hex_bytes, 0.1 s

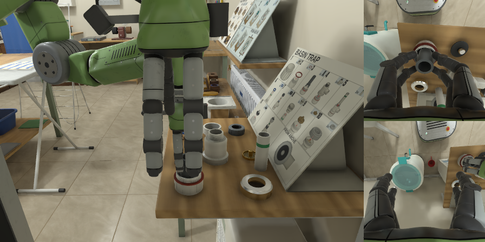R -8 129 277, 0 100 0, 5 0 100, 126, tips 18 -74 147, 18 74 147, -18 74 147, -18 -74 147. L 4 321 506, 4 100 -4, -1 4 100, 29, tips 18 22 147, 18 -23 147, -18 -23 147, -18 23 147. Base. Camera 394, -1 40 92, 100 3 0

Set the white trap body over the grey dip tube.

8008008008008008000008008008008008008008008008008008008007FF8077D4800800800B638028458018007BD7FF8007B380480083D800800800800
